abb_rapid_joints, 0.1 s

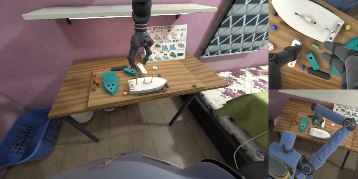R joints 133 22 -111 116 -69 34 57, 621 -9 175, 0 -1 -100, -58 81 -1, 48, tips 0 -38 176, 15 33 178, -15 32 178. Torso joints 465. Base. Head 3 48. Camera 133 1 479, 67 3 -74, 5 -100 0
MoveAbsJ [133.3,21.6,-111.2,115.9,-69.1,34.0,57.4], vmax, fine, tool0;
g_MoveTo 47.8;
Set_thumb [0.0,-38.3,176.1];
Set_index [15.2,32.6,178.0];
Set_middle [-15.2,31.5,177.9];
Set_torso [465.1];
Set_base [0.0,0.0,0.0];
Set_head [2.6,47.9];

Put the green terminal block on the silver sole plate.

MoveAbsJ [132.0,20.6,-110.1,114.0,-70.5,33.4,71.5], vmax, fine, tool0;
g_MoveTo 44.1;
Set_thumb [0.0,-34.3,176.1];
Set_index [15.2,32.1,178.4];
Set_middle [-15.2,31.9,178.2];
Set_base [0.0,-0.1,0.0];
